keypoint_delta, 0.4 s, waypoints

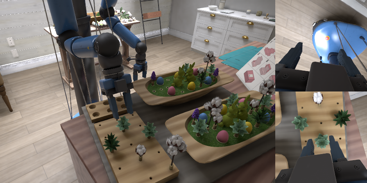R -41 409 472, 22 91 -36, -86 0 -52, 42. L 30 657 1113, 0 100 0, -59 0 -81, 94. Base. Camera 1339, 1 57 82, 100 -2 0

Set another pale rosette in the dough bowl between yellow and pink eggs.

R505520502489501490496501503 L500500500 B500500500
